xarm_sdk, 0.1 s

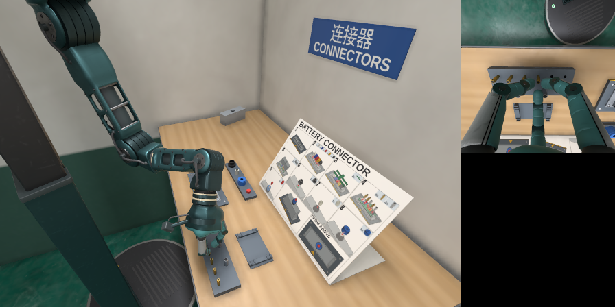R 133 -404 862, 0 0 -100, 80 60 0, 13, tips 0 -15 153, 13 7 152, -13 7 153. Base. Camera -83 -735 1432, 56 60 -56, 72 -69 -2
arm.set_servo_cartesian([132.9, -403.6, 861.9, 179.9, 0.1, 126.9])
arm.set_gripper_position(74)
arm.move_thumb(0.0, -14.8, 152.7)
arm.move_index(12.9, 7.4, 152.2)
arm.move_middle(-12.6, 7.3, 152.5)
base.move(0.0, 0.0, 0.0)

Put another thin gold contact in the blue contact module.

arm.set_servo_cartesian([131.7, -403.8, 856.2, 180.3, -0.1, 126.4])
arm.set_gripper_position(75)
arm.move_index(12.8, 7.8, 152.2)
arm.move_middle(-12.6, 7.7, 152.5)
